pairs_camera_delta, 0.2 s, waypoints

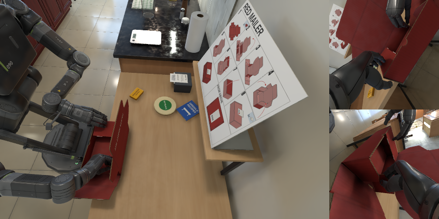R -256 263 761, 46 45 76, 3 -87 49, 0, tips 16 42 123, 20 56 125, 4 52 124, -11 49 120, -28 52 109. L -341 70 855, 38 34 86, -87 -19 46, 66, tips 15 -7 124, 22 -89 125, 4 -87 126, -12 -87 122, -27 -90 109. Base. Camera 1647, 7 -56 -82

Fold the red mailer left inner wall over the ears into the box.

R: position x=+0 y=-1 z=+0 rotation rx=+0.1 ry=-0.1 rz=-0.2 thumb thumb_x=+2 thumb_y=+26 thumb_z=-13 index index_x=+0 index_y=-23 index_z=-12 middle middle_x=+1 middle_y=-5 middle_z=-3 ring ring_x=+0 ring_y=+0 ring_z=+0 little little_x=+0 little_y=+0 little_z=+0 | L: position x=+1 y=-3 z=+7 rotation rx=+0.7 ry=+5.2 rz=+6.8 grip=+4 thumb thumb_x=+0 thumb_y=+2 thumb_z=+0 index index_x=+1 index_y=-1 index_z=+0 middle middle_x=+0 middle_y=-2 middle_z=+0 ring ring_x=+0 ring_y=-2 ring_z=+0 little little_x=+0 little_y=-2 little_z=-1 | base forward=+0 left=+0 turn_left=+0.0
